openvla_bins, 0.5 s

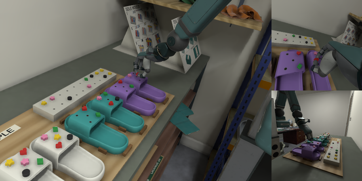R 6 -59 936, -37 84 40, -41 -53 74, 3, tips 18 33 106, 18 58 108, 7 45 64. Base. Camera 518, 16 -85 -50

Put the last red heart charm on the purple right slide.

144 124 145 126 137 133 0 128 128 128 128 128 128 128 128 128 128 128 128
